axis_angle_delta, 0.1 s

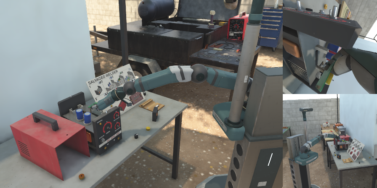R 171 864 195, 64 58 -50, -71 70 -9, 0, tips 6 52 118, 20 39 119, 3 57 127. Base. Camera -911 705 816, 89 -8 -46, -10 -99 -2

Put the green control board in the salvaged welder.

position: -0.3 -0.1 -0.4; rotation: -0.88 0.48 0.03 1.3; gripper: 1.3; thumb: 0.8 -2.2 0.6; index: 0.1 2.4 0.6; middle: 0.1 0.6 -0.2
base: 0.0 0.0 0.0
